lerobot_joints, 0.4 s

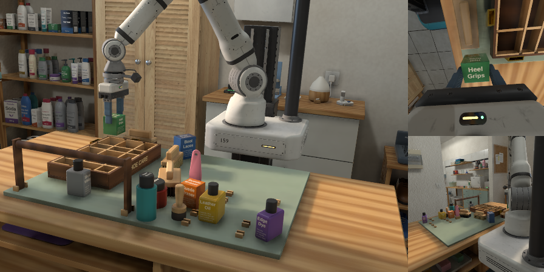R joints 54 25 115 0 41 -143, 334 -383 106, 0 0 -100, 100 -2 0, 57. Torso joints 527. Base. Camera 1525 320 440, -92 -30 -27, -32 95 5
{"j1.pos": 54.4, "j2.pos": 24.5, "j3.pos": 114.7, "j4.pos": -0.2, "j5.pos": 40.7, "j6.pos": -143.0, "grip.pos": 52, "t1.pos": 526.6, "forward.pos": 0.0, "left.pos": 0.0, "turn_left.pos": 0.0}

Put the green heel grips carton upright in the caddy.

{"j1.pos": 44.7, "j2.pos": 24.8, "j3.pos": 109.8, "j4.pos": -0.3, "j5.pos": 45.3, "j6.pos": -132.7, "grip.pos": 49, "t1.pos": 526.6, "forward.pos": 0.0, "left.pos": 0.0, "turn_left.pos": 0.0}
